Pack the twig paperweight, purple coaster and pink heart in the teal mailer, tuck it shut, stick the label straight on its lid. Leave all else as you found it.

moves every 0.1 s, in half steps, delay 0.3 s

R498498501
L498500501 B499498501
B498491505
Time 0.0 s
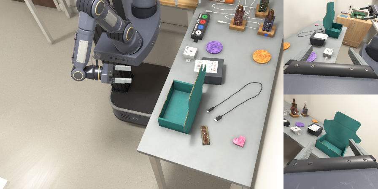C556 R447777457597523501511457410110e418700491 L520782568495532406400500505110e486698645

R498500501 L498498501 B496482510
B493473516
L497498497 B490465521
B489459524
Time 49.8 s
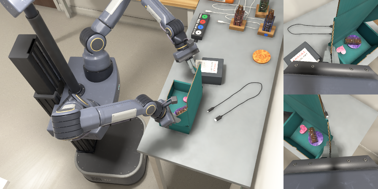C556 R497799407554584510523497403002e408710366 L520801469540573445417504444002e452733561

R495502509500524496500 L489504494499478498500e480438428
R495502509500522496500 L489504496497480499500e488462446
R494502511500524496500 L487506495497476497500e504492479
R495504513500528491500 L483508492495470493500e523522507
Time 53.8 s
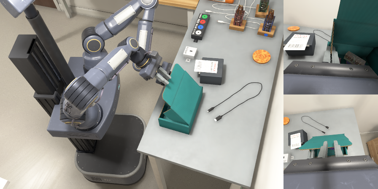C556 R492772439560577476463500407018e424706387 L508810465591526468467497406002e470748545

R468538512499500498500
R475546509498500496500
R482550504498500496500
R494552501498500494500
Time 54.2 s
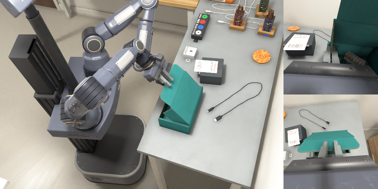C556 R490779442558578477464500407018e426707388 L508811465591526467467497406002e471749545

R503554497497500493500e538522512
R514550492495500489500
R518542490494500487500
R505516496498500494500
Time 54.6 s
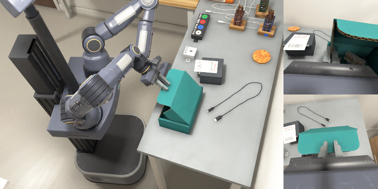C556 R487789443561575476464500407018e430708392 L508811465591526468467497406002e471749545

R490492502502500504500
R486478504503500507500
R488476503504500509500
R492484501
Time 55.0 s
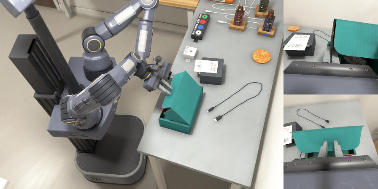C556 R490796442566570474464500407018e436712394 L508811465591526468467497406002e471749545

hold
hold
L498500501501500502516
hold
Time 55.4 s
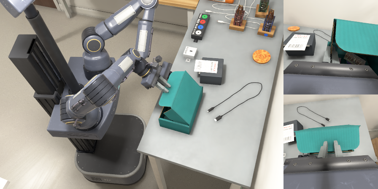C556 R488792443562574476464500407018e432710392 L508811465591526468467497406002e470748545

hold
hold
hold
hold
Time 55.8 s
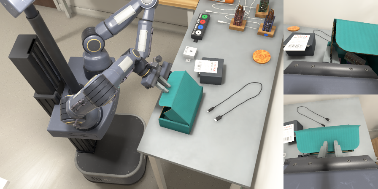C556 R488792443562574476464500407018e432710392 L508811466591527468467498406013e470748545

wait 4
L499500498
hold
hold
L497498499
hold
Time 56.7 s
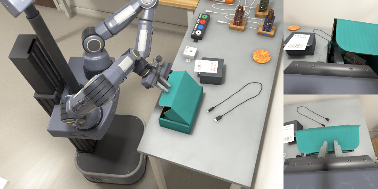C556 R488792443563574476464500407018e432710392 L508811465591527468467497406018e470748545

L490496502500500500540
L458488514500500500540
L427478523500504504540
L427474523499512513540
L444476518498522520540
